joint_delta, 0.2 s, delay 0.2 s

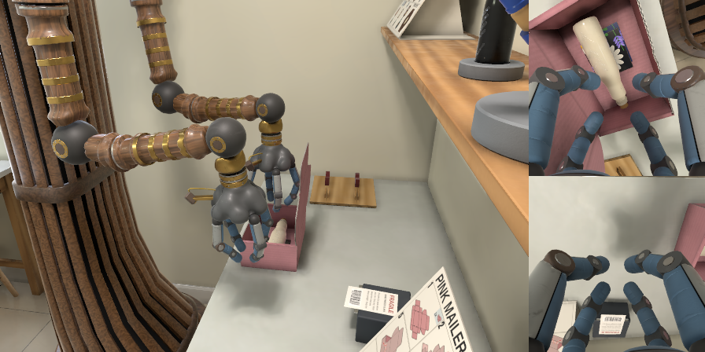R joints 0 -3 12 107 6 -99 -56, 529 -314 937, 11 7 -99, 69 71 12, 34, tips 0 -27 179, 27 0 179, 0 27 179, -27 0 179. L joints -45 5 20 94 1 -95 46, 536 -1 906, 3 -7 -100, -94 -35 -1, 63, tips 0 41 179, 42 0 179, 0 -42 179, -41 0 179. Torso joints 630. Base. Camera 735 -1123 1490, -18 90 -40, 98 19 -2

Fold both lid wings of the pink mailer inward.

R500500500500500500500501t500500500i501500500m500500500r500500500 L536461496584527463164478t500488498i485500497m500514497r515500497 B500500500
